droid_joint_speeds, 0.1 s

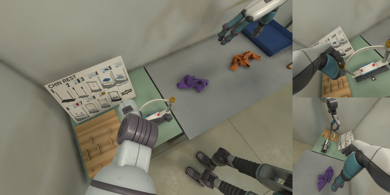R joints 86 82 -46 126 106 -72 -9, 513 -308 436, 0 0 -100, 59 81 0, 119, tips 21 -14 152, 30 130 154, 6 130 155. L joints 122 61 -109 121 64 -56 52, 650 203 267, -6 2 -100, -95 31 6, 16, tips 24 -40 153, 34 -75 154, 8 -77 154. Torso joints 507. Base. Camera 501 276 837, 28 -29 -91, -75 -66 -2

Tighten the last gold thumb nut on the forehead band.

[0.00, 0.00, 0.00, 0.00, 0.00, 0.00, 0.00, 0.00, 0.000, 0.000, 0.000, 0.000, 0.000, 0.000, 0.000, 0.000, 0.000, -0.03, -0.04, 0.02, 0.04, -0.17, -0.16, 0.36, 0.99, 0.013, 0.140, 0.055, 0.018, -0.070, 0.025, 0.007, -0.055, 0.025, 0.000, 0.000, 0.000, 0.00]
